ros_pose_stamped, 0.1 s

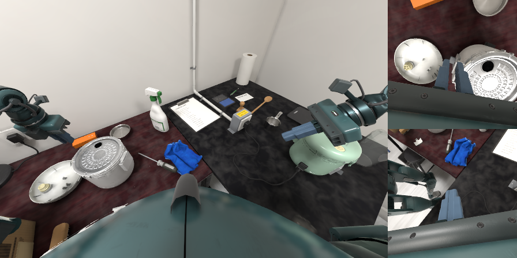R 336 -287 296, 11 70 -71, 99 -17 -1, 0. L 434 468 195, 14 3 -99, 4 -100 -2, 13. Base. Head -2 47. Camera 108 -3 587, 68 -3 -74, -4 -100 0
right_pose: {position: {x: 0.3357, y: -0.2871, z: 0.2956}, orientation: {x: -0.707, y: -0.595, z: -0.290, w: 0.249}}
right_gripper: {position: 0.0000}
left_pose: {position: {x: 0.4337, y: 0.4681, z: 0.1945}, orientation: {x: -0.997, y: -0.020, z: -0.071, w: 0.012}}
left_gripper: {position: 0.0131}
base: {forward: 0.0000, left: 0.0000, turn_left: 0.000}
head: {pan: -0.044, tilt: 0.827}

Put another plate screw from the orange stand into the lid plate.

right_pose: {position: {x: 0.3358, y: -0.2872, z: 0.2955}, orientation: {x: -0.707, y: -0.595, z: -0.290, w: 0.249}}
right_gripper: {position: 0.0031}
left_pose: {position: {x: 0.4587, y: 0.4828, z: 0.1897}, orientation: {x: -0.991, y: -0.098, z: -0.092, w: 0.022}}
